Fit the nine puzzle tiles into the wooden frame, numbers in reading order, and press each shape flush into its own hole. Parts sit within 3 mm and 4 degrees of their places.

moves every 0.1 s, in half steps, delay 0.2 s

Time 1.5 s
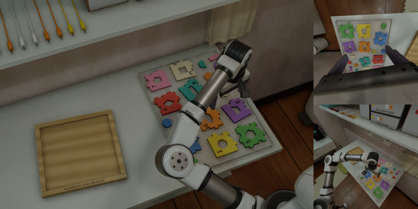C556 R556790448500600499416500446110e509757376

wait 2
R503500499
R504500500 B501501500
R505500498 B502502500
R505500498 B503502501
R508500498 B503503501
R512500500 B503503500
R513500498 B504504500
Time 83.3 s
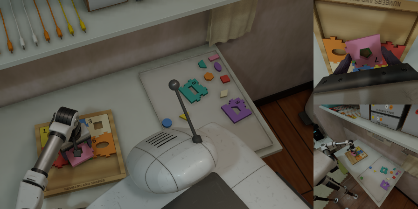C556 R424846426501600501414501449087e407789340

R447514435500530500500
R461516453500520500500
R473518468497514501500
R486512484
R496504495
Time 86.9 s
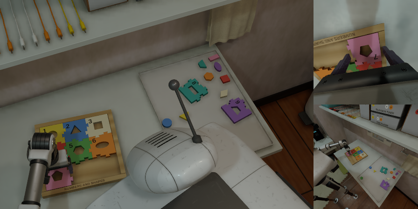C556 R409849408500600501403500476095e415792317

R496500517
R496502517
R496502517
R497500512
R497500508
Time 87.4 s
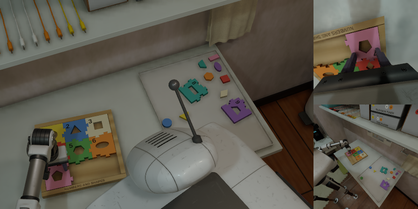C556 R408849412500600500403500476056e413791322

R500506504
R500512500
R500510500
R500506500e500508500
Re499512502
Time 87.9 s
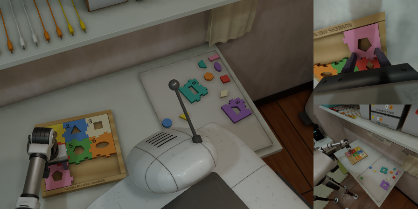C556 R408851413500600501403500476056e412792323

R501504498
hold
R500504496
R499508497
R501510498
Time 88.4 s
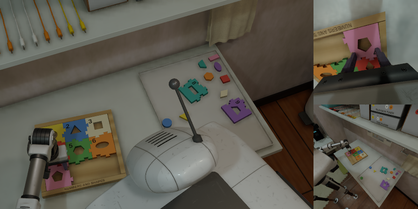C556 R408851413500600501403500476056e413794323

R500512500
R499514502
R501514503
R501512503
hold
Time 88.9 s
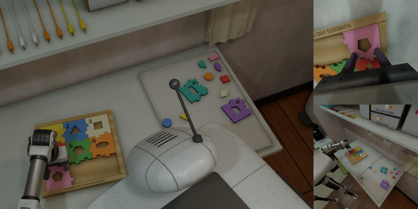C556 R408853413500600501403500476056e413794323

hold
R506486506500500500540
R516474513500498500540
R538472527500496500540
R558478542500494500540
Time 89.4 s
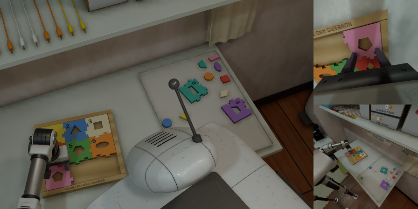C556 R409852414500600501403500476056e412794323

R577484557500494500531
R591488566500494500500
R600492574500492500500
R603494576500490500500
R606496576501492498500e488496618
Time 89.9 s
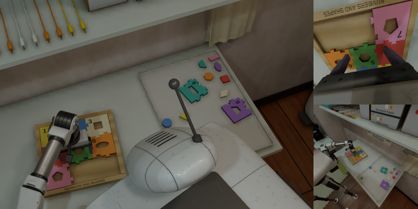C556 R430847430500600500405500470100e406790343

R606496576501492498500e494502620
R605496577501492498500
R605498577503490499500
R606500576503490499500
R606498576501492498500
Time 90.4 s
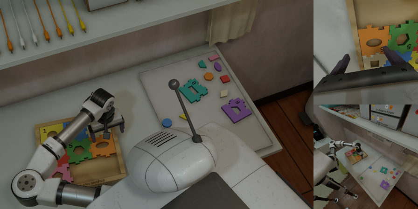C556 R456846448500600500407500463100e405789370

R606498576501492498500
R606500576500492500500
R606500576500492500500e562506614
R605500577501492498500
R603500576503490499500
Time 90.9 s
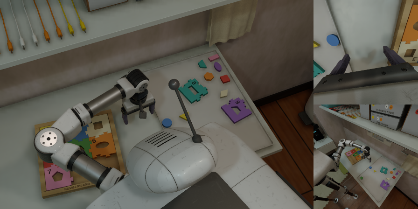C556 R487846470500600500411499454100e420787411

R604500575503490499500
R606502576503492499500
R603504576501492498500
R600506574501492498500
R593506570503492499500
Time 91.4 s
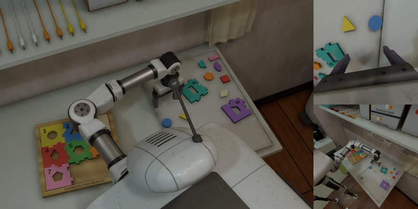C556 R515847491500600500415500447100e444787435

R581508559503494499500
R566512550501496498500
R545516537501496498500
R529518526
R513512513
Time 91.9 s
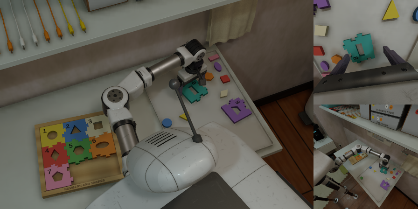C556 R534849504500600500418500443100e464788445

R504504505502500501500
hold
hold
hold
hold
R497512501
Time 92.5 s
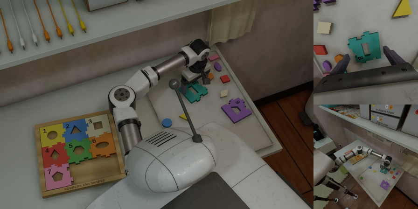C556 R537851507500600501419500442100e469790447

R497522501498500499500
R497526501
R497522501
R500518500
R500512500
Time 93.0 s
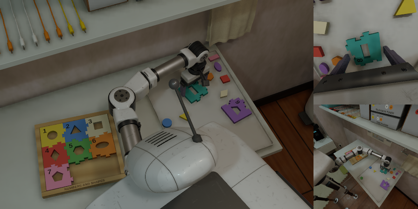C556 R536855507500600500419500442100e469792447

R500506500
hold
hold
R500500500500500500497
R500500500500500500496
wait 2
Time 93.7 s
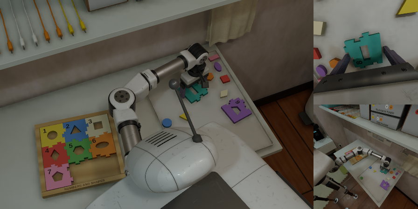C556 R536858507500600500419500442100e469793447

R500500500500500500497
hold
R500500500500500500497
hold
R500500500500500500497
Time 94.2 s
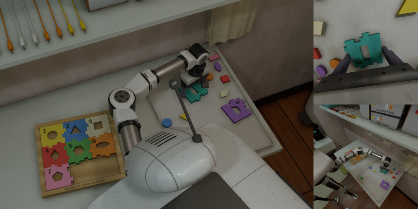C556 R536858507500600500419500442090e469793447

hold
hold
hold
R500482500
R497462498500498500500
R479454481501492498500
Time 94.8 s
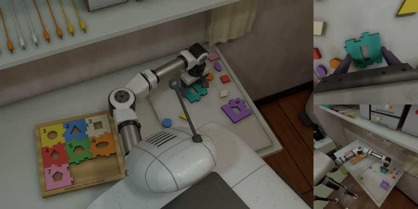C556 R536857507500600500419500442087e469792447

R456460462500486500500
R433468442500480500500
R418478428500474500500e402494453
R407486419500470500500e393494438
R403492414498470499500e397494431
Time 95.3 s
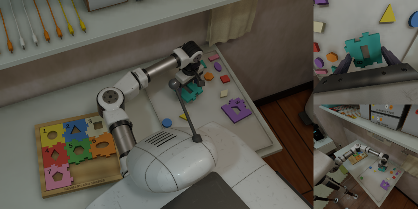C556 R528848499500600501425501434087e457787443

R402496413497468501500
R401498414497468501500
R402502413497468501500
R401500414497468501500
R402500413497470501500
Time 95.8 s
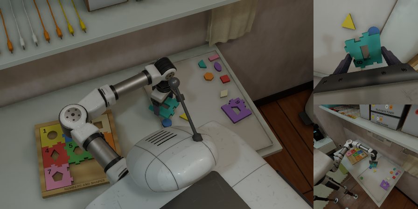C556 R503845477500600501446501416087e430786423

R402502413498470499500
R403502414500468500500
R402502415499468502500e451506366
R401502414497468501500
R402504413498468499500
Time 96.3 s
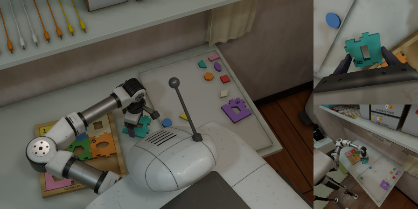C556 R477845454501600501473501404087e410785392

R402504413498468499500
R403506414497470501500
R406508418499470502500
R412510422499472502500
R423512431498476499500
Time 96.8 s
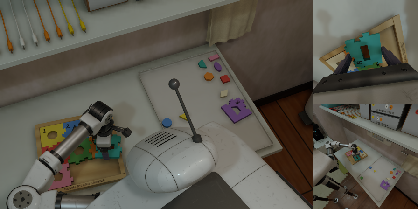C556 R451846431501600500501500400087e405787353

R438514445498480499500
R454518461499486502500
R470518473499490502500
R485512486
hold
